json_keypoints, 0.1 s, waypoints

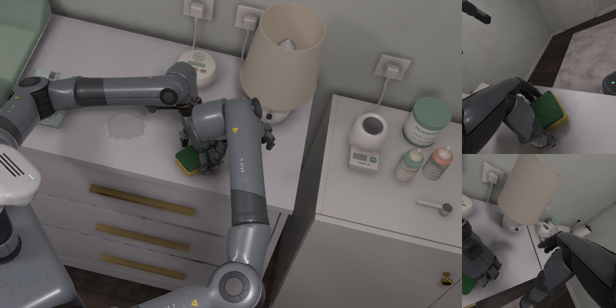R 605 35 207, 0 0 -100, 100 0 0, 96, tips 17 -13 122, 29 106 124, 6 107 125, -18 107 121. L 572 152 27, 0 0 -100, -10 100 0, 79, tips 17 1 123, 28 -94 125, 6 -95 125, -17 -95 121. Camera 36 -552 1410, 37 40 -84, 83 -54 11
{"right": {"points": [604.9, 35.0, 326.7, 546.9, 34.9, 206.7, 662.9, 35.1, 206.6], "thumb": [16.8, -12.7, 121.9], "index": [29.1, 105.9, 123.5], "middle": [5.6, 107.0, 124.6], "ring": [-18.0, 106.8, 121.1]}, "left": {"points": [571.6, 152.8, 147.0, 567.2, 201.9, 26.8, 577.0, 102.9, 27.2], "thumb": [16.9, 1.5, 123.3], "index": [27.9, -94.1, 125.2], "middle": [5.6, -94.8, 124.7], "ring": [-16.9, -95.0, 121.1]}}

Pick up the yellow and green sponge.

{"right": {"points": [605.1, 35.3, 326.7, 547.1, 35.3, 206.7, 663.1, 35.4, 206.7]}, "left": {"points": [571.7, 152.8, 147.5, 567.5, 198.6, 27.4, 576.8, 106.2, 27.7], "thumb": [16.9, -5.5, 123.3], "index": [27.9, -90.1, 124.2], "middle": [5.6, -89.8, 124.7], "ring": [-16.9, -90.0, 121.1]}}
